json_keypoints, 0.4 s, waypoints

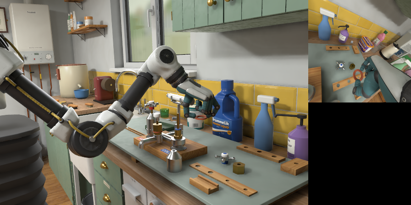R 541 -409 213, 11 4 -99, 62 -78 4, 18, tips 17 23 107, 17 68 108, 6 45 63, -10 42 56, -22 42 51. Base. Camera -80 -934 416, 63 76 -18, 77 -64 -4
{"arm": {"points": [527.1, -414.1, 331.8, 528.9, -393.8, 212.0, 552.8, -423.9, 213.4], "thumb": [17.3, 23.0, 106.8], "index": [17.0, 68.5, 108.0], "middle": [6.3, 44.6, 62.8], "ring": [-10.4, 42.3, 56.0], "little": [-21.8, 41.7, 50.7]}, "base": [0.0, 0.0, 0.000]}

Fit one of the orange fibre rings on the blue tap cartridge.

{"arm": {"points": [559.3, -270.0, 330.6, 573.9, -248.9, 212.8, 588.2, -267.2, 213.6], "thumb": [16.3, 27.7, 104.5], "index": [18.1, 61.3, 105.0], "middle": [6.3, 44.6, 62.7], "ring": [-10.1, 42.1, 56.2], "little": [-21.4, 41.7, 50.6]}, "base": [0.0, 0.0, -0.001]}
